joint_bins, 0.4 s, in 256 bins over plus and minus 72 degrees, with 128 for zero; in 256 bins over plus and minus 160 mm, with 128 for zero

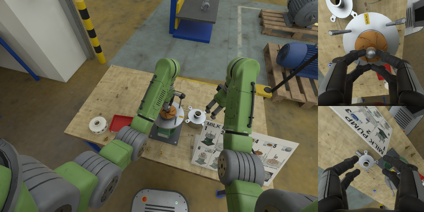R joints 4 -13 79 51 109 160 -19, 501 -230 1065, 0 0 -100, -56 83 0, 54, tips 18 -35 147, 18 35 147, -18 35 146, -18 -35 147. L joints -21 24 18 74 112 157 112, 547 15 1007, 0 -1 -100, -93 36 0, 19, tips 19 17 146, 18 -18 146, -18 -6 141, -18 6 141. Torso joints 823. Base. Head 6 56. Camera 105 6 1658, 56 5 -83, 10 -100 0

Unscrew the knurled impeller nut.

128 128 127 129 128 128 128 110 128 128 128 128 128 128 128 128 128 128 128 128 127 125 128 133 122 134 180 8 128 128 128 128 128 128 128 128 128 128 128 128 129 128 128 128 128 128
